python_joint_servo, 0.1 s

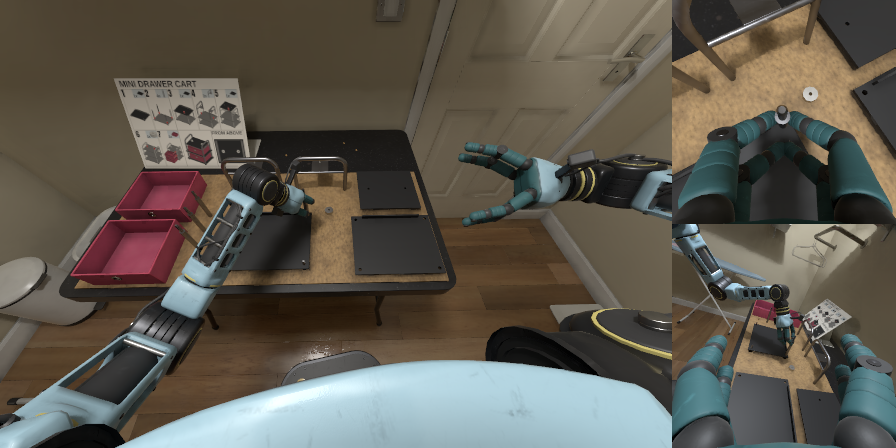R joints 42 115 -66 114 10 68 133, 365 -315 307, 33 93 -16, 90 -25 36, 112, tips 19 -66 131, 19 66 131, -19 66 131, -19 -66 131. L joints 33 8 -37 93 26 -82 92, 557 1 99, 42 -34 -84, -63 -78 0, 7, tips 18 10 131, 19 -13 132, -19 -5 130, -19 5 130. Torso joints 651. Base. Camera 124 -16 601, 57 -11 -82, -19 -98 0
right.servo_j([0.727, 2.013, -1.156, 1.993, 0.175, 1.182, 2.323])
right.gripper.move(0.112)
right.move_thumb(0.019, -0.066, 0.131)
right.move_index(0.019, 0.066, 0.131)
right.move_middle(-0.019, 0.066, 0.131)
right.move_ring(-0.019, -0.066, 0.131)
left.servo_j([0.577, 0.137, -0.640, 1.627, 0.456, -1.427, 1.604])
left.gripper.move(0.007)
left.move_thumb(0.018, 0.010, 0.131)
left.move_index(0.019, -0.013, 0.132)
left.move_middle(-0.019, -0.005, 0.130)
left.move_ring(-0.019, 0.005, 0.130)
torso.move(0.651)
base.move(0.000, 0.000, 0.000)

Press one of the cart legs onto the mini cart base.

right.servo_j([0.727, 2.010, -1.154, 1.991, 0.174, 1.181, 2.325])
left.servo_j([0.561, 0.138, -0.645, 1.605, 0.449, -1.393, 1.595])
left.gripper.move(0.000)
left.move_thumb(0.019, -0.011, 0.120)
left.move_index(0.019, 0.023, 0.110)
left.move_middle(-0.019, 0.022, 0.111)
left.move_ring(-0.019, -0.023, 0.111)
